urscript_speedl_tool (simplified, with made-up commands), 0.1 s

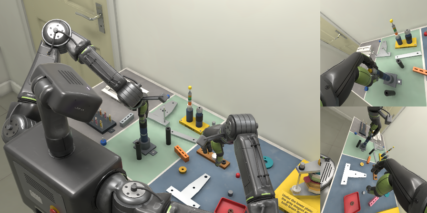R 126 923 908, 0 100 0, -40 0 92, 46, tips 15 17 124, 24 77 125, 7 77 126, -10 40 66, -21 39 60. L -96 974 1157, 0 100 6, -7 6 -100, 13, tips 16 -32 124, 24 -59 125, 6 -61 125, -10 -43 56, -22 -42 51. Base. Camera 1926, -2 62 78, 100 3 0

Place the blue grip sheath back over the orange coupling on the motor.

right: speedl(in_tool([0.000, 0.000, 0.000, 0.00, 0.00, 0.00]), a=5)
right: rq_move(134)
right: set_thumb([0.000, 0.000, 0.000])
right: set_index([0.000, 0.000, 0.000])
right: set_middle([0.000, 0.000, 0.000])
right: set_ring([0.000, 0.000, 0.000])
right: set_little([0.000, 0.000, 0.000])
left: speedl(in_tool([0.000, 0.000, 0.000, -0.02, 0.02, 1.05]), a=5)
left: rq_move(255)
left: set_thumb([0.000, 0.000, 0.000])
left: set_index([0.000, 0.000, 0.000])
left: set_middle([0.000, 0.000, 0.000])
left: set_ring([0.000, 0.000, 0.000])
left: set_little([0.000, 0.000, 0.000])
set_base([0.000, 0.000, 0.00])
